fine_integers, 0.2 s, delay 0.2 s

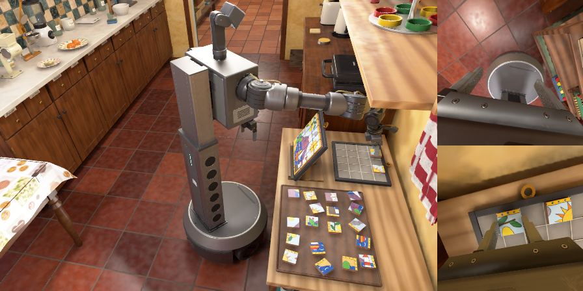R 619 -530 770, 17 -19 -97, -72 -69 0, 49. L 295 116 643, 0 0 -100, 0 -100 0, 110. Base. Camera -652 -1136 1826, 39 68 -63, 83 -55 -7
61903,-52975,77036,27724,-11821,3600,4919,29452,11629,64324,-31410,-1,4,11000,0,0,0

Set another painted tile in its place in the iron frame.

61908,-52902,76631,27650,-11831,3850,4453,29448,11639,64322,-31413,-2,11,11000,7,0,-1
